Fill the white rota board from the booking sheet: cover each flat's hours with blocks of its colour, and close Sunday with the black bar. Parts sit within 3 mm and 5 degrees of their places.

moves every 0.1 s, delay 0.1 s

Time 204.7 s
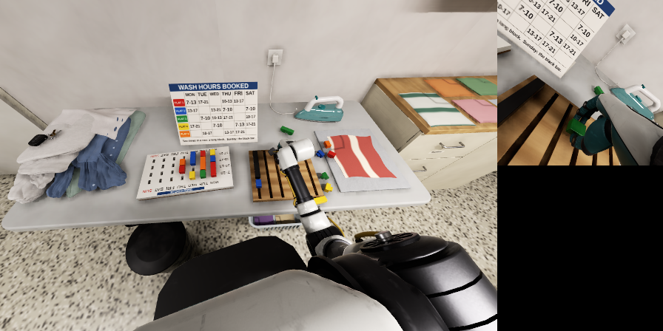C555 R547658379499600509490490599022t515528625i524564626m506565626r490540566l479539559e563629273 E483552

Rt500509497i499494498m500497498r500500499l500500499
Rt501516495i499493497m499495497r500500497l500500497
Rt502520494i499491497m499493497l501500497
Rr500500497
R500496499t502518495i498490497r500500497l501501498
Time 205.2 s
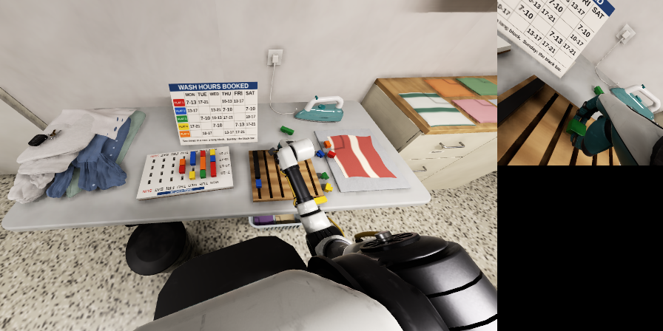C555 R547658379499600509490490599019t515529624i524563626m506564625r490540564l479539557e563629273 E483552

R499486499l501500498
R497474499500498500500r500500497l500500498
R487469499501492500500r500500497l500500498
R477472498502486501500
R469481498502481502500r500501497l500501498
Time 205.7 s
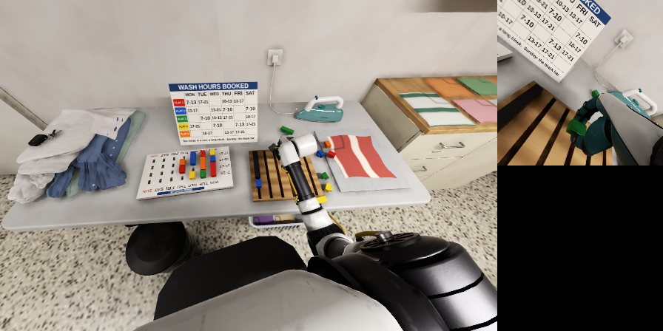C555 R546651379498599510486490599019t515529624i523563626m506564625r490540560l479540554e564628275 E483552

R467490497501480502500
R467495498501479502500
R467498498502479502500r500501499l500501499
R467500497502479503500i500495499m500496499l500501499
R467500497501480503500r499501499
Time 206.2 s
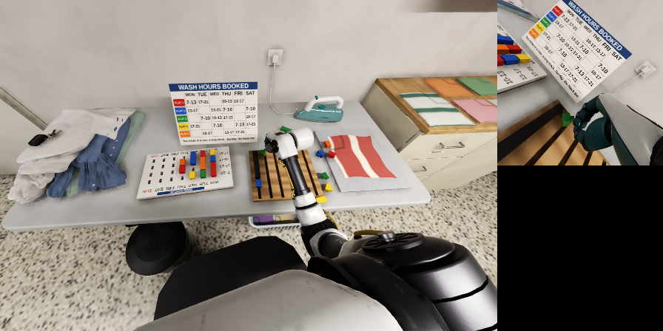C555 R532646378493599511458487590000t516543621i522555623m506558623r490541557l479541552e559628279 E483552

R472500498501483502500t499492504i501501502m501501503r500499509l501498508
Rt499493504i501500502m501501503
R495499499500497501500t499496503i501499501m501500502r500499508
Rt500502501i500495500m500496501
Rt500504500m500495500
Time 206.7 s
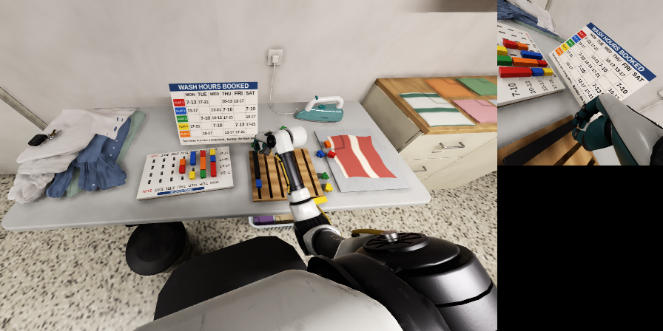C555 R520647377487599510437484576003t515538624i524555626m506558625r490540565l479539558e555627281 E483552

Rt500501500i499500500m500501500
R503495502t500484500i500515500m500515500
R509490507t500483500i502518500
R517482514t500485500i500513500m500513500
R524477519t500493500i500509500
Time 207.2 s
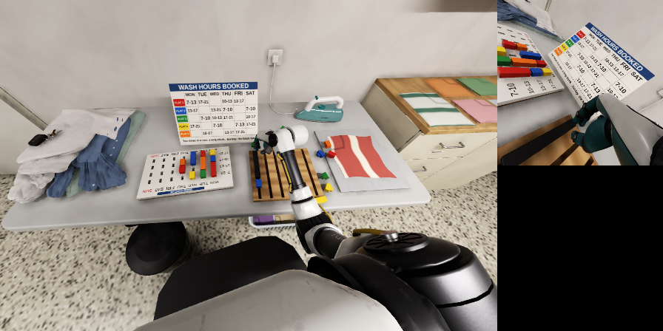C555 R521645379487599510437484576020t515529624i524563626m507566625r490540566l479539559e557626283 E483552

R527474522i499504500
R528474522
R524476519
R519480515
R511487509
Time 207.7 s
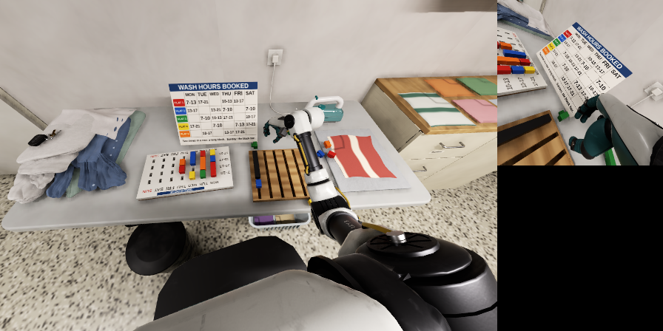C555 R533635388487599509437484576034t515522624i524571626m507571625r490540566l479539559e568618294 E483552

hold
hold
hold
hold
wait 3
R495501501500503499500t500506500i500495500m500495500
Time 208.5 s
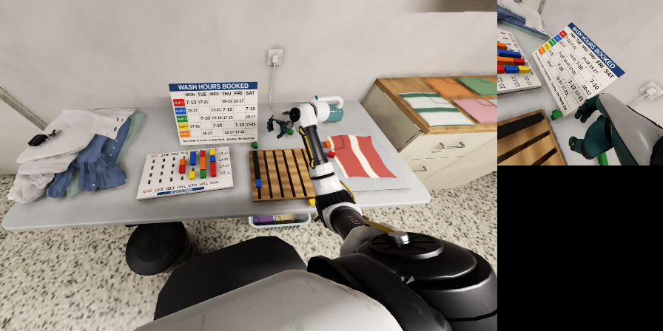C555 R537632392487599510437484576034t515522624i524571626m507571625r490540566l479539559e570616296 E483552

R490505504499506498500
R484508507498511498500t500506500i500494500m500495500
R481510510497514497500t500505500i500494500m500495500
R479512512497516496500t500504500i500494500m500495500
R478513513497517496500t500504500i500494500m500495500
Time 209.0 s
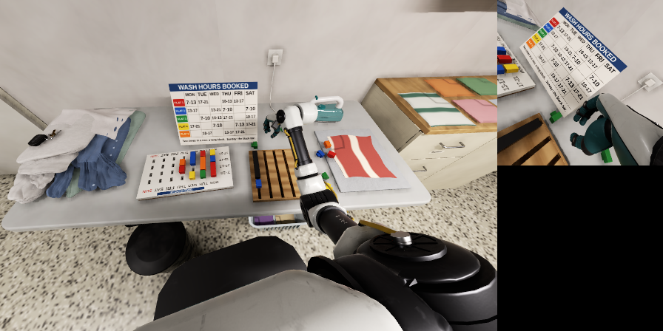C555 R532635395490599508447488584021t515529624i524564626m507565625r490540566l479539559e559618297 E483552

R478514513497518496500t500504500i500494500m500495500
R477513513496518497500t500505500m500495500
R477513513496517497500t500503500i500499500m500498500
R479512512496516497500t500505499i500497499m499497499
R482511510497514498500t500501500i500499500m500499500
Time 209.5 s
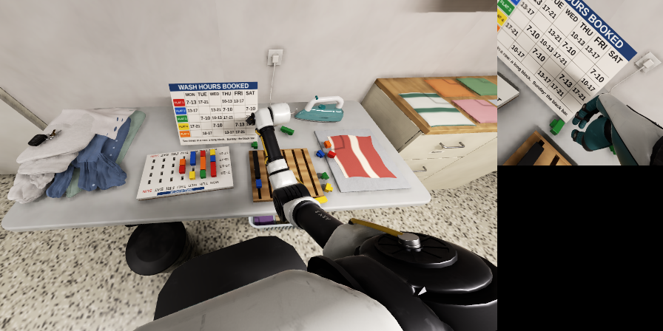C555 R521644402498600502476497597007t515536625i524557626m507558625r490540566l479539559e539615300 E483552

R486507507498511498500t500504499i500497499m500497499r500500499
R492503504t499500500i500501500m500500501r500500501
Rr500500501
Rm500501500
Rt500499500
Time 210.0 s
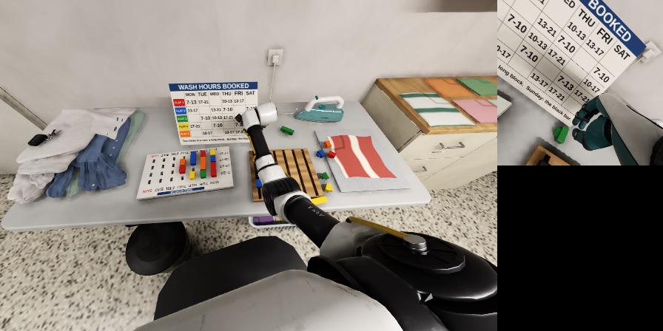C555 R516647405500600500488500599004t515538624i524556625m506557626r490540567l479539559e531611303 E483552

hold
R499505498500501500500r500500499
R499516498
R499525498500501500500
R500527499
R500524499
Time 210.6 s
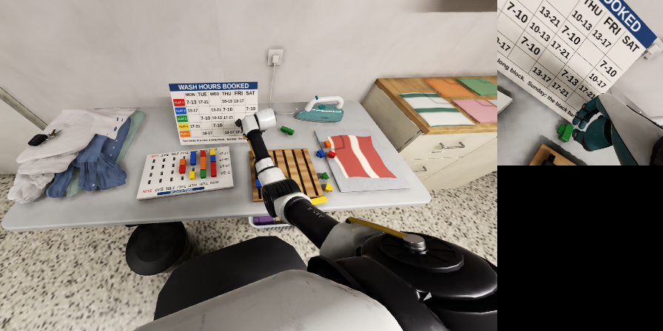C555 R516654405500600499489501599004t515537624i524556625m506557625r490540566l479539559e531612302 E483552

R500518499
R500510499
R499504499
hold
hold
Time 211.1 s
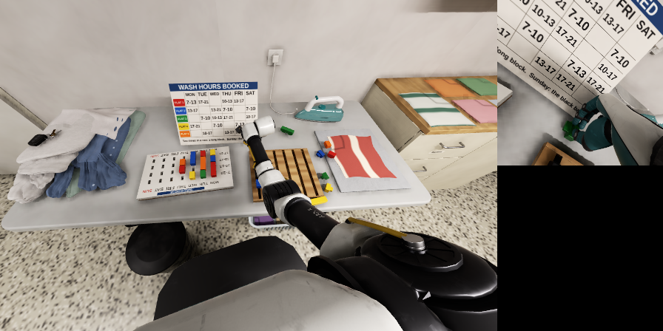C555 R516661405500600500489500599004t515537624i524556625m506557625r490540566l479539559e531612302 E483552

Rt501502500i500499500m500499500
Rt501507498i499497499m500497499r500501498l500500498
Rt501507498i499496499r500500497
R500500499r500500497l500500497
R500500499t499495502i501503501m500502501r500500502l500500502
Rr500500502l500500502
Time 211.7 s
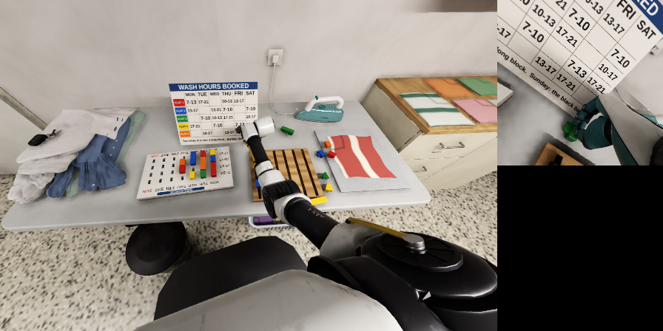C555 R516661405500600500489500599000t515543623i523553624m506554624r490540563l479539557e531612302 E483552

Ri501504501
R500501498t500496501i501504501r500500501
Rt500496501
R499498499t500496501
Rt500496501
Rt500496501
R500499499
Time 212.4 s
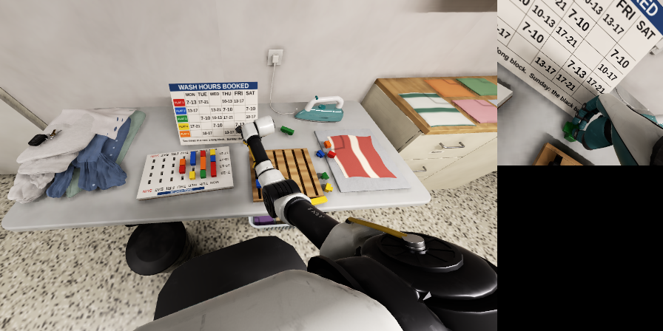C555 R516661405500600500489500599004t515538624i524557625m506556625r490540566l479539559e531612302 E483552

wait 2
R502499499i500500501
R505499499501500500500i500499500
R510499500i499499500
R515500500t500500499
R520500501t499501499
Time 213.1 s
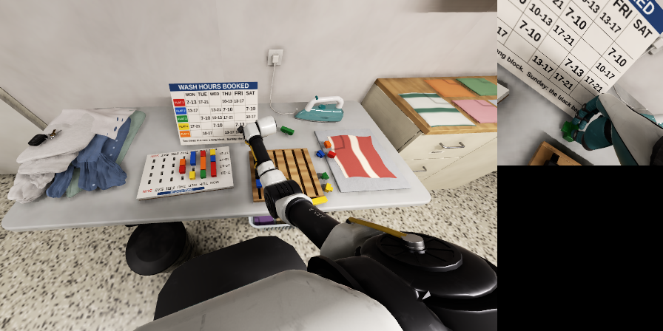C555 R519661405500600500489500599006t516535625i524557626m506556625r490540566l479539559e532612302 E483552

R523499501
R522499501t499501500i500499499
R521499501
R516499501
R512499500
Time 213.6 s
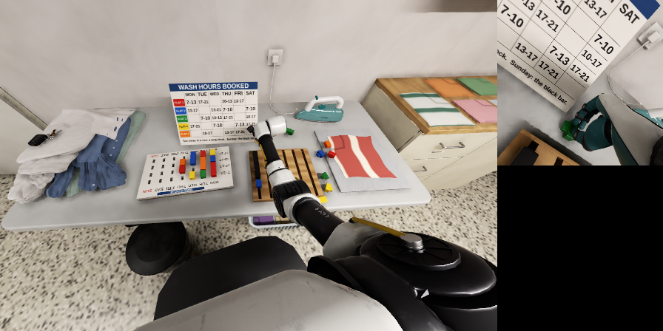C555 R529661407500600500489500599003t515537624i523556625m506556625r490540566l479539559e539613303 E483552

R505499499
R502499499i500501501
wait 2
Rt499499501
R500496499t500490501i501511500m500509500
R500486499500500501500t500474501i501521500m500516500
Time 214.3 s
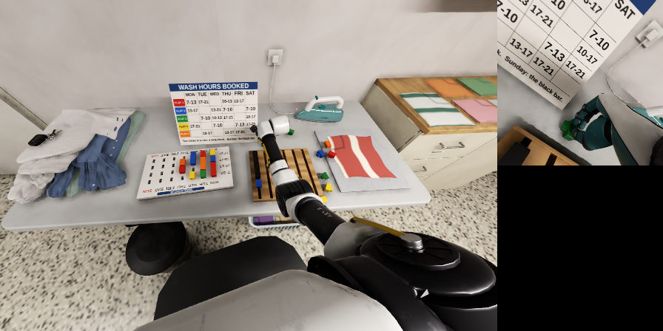C555 R531661407500600500489500599003t515538624i523556625m506556625r490540566l479539559e541613303 E483552

R501478499500500503500t500473499i500516499m500517500
R504475500499500509500t500486499i500512500m500513500
R506481499498500515500t500498499m500507500
R508487500498500519500t500503500
R508492500499500520500
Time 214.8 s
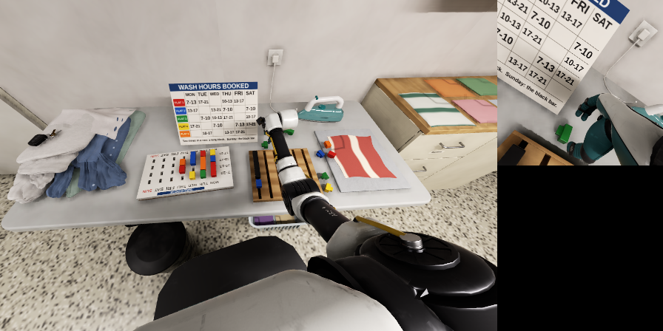C555 R532653407486599499489500599047t515514624i524577626m506577625r490540566l479539559e546613304 E483552

R508495500499500519500
R507497499498500519500t500501500
R506498499498500519500
R506498499498500518500
R505499499499500515500
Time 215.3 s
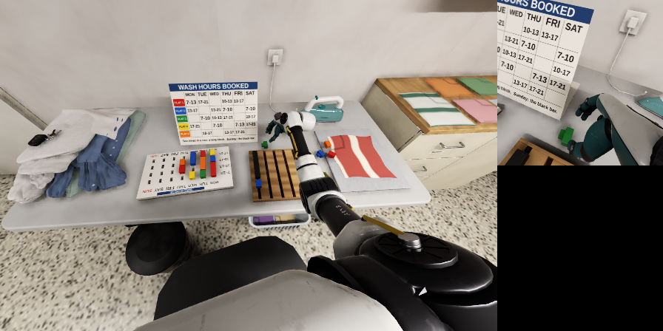C555 R535652407455589495489500599046t515516624i524577626m506577625r490540566l479539559e558611305 E483552

R504498500499500511500
hold
hold
hold
R495509497500499500500
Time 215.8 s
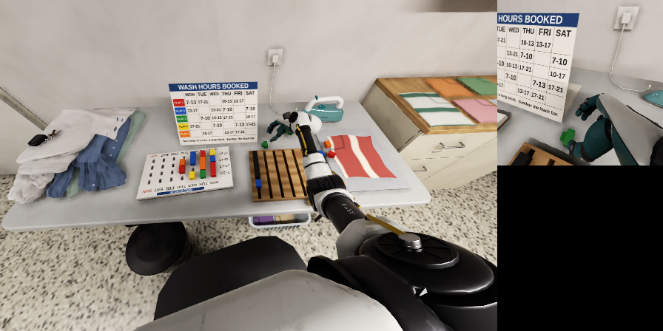C555 R536651407444582494489500599046t515516624i524577626m506577625r490540566l479539559e563609305 E483552

R490520496500498501500
R488527495500498501500
R490526497
R493522497
R495515498
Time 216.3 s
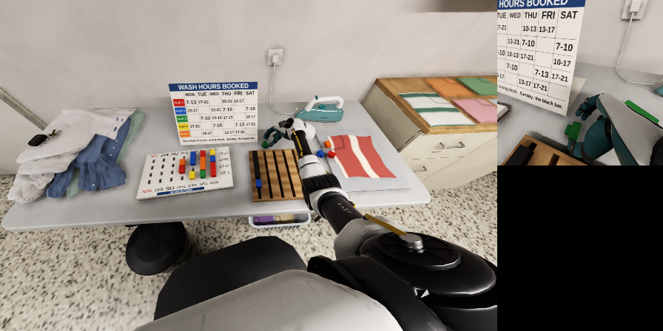C555 R532662406443582492487500599046t515516624i524577626m506577625r490540566l479539559e559609306 E483552

R497507498
hold
hold
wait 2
Rt500505500i500494500m500495500
hold
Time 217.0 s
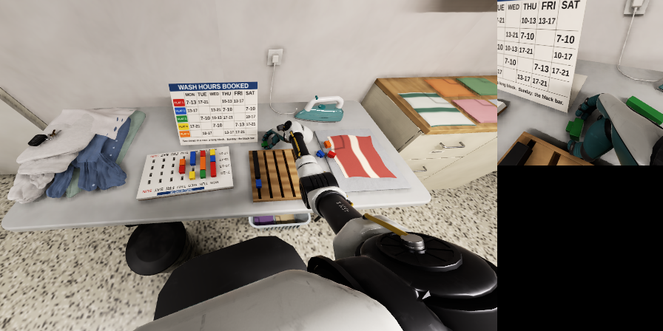C555 R531666406443582493487500599046t515516624i524577626m506577625r490540566l479539559e558609307 E483552

Rt500505500i500494500m500495500
Rt500504500i500494500m500495500
Rt500504500i500494500m500495500
Rt500499500i500499500m500495500
Rt500504499i499497499m500499499
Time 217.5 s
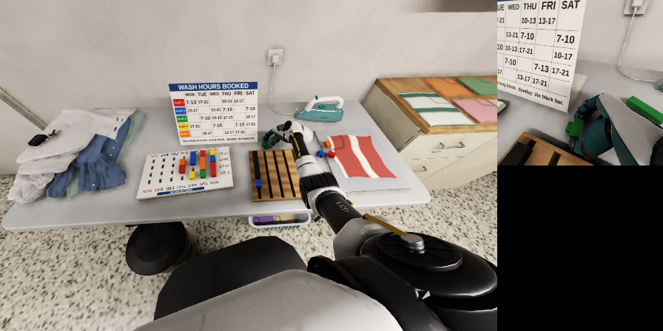C555 R531666406443582493487500599033t515521625i524569626m506570626r490540566l479539559e558609307 E483552

Rt501512497i499495498m500497498r500500498l500500498
Rt501519496i499492498m500495498r500500497
Ri499491498m499493498l501500497
Rr500500497
Rm499492497r500500497l501501498
Rl500500498
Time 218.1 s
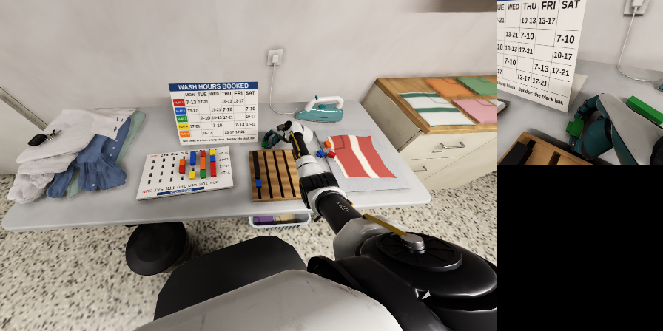C555 R531666406443582493487500599031t515523624i524569625m506569625r490540563l479540556e558609307 E483552

Rr500500497l500500498
hold
Rt502517496m500493498r500501497l500501498
R499492499
R500482499
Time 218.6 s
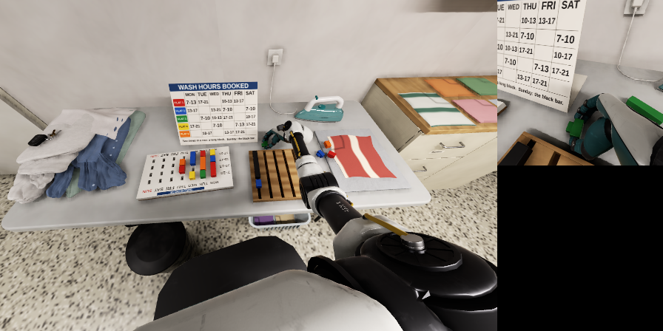C555 R531666406443582493487500599031t515523624i524569625m506569625r490540559l479540553e558609307 E483552

R502473496503497498500r499501498l500501498
R506469492507493495500
R510473488511489493500
R512481486513487492500i499490498r500502499
R512489486513487491500
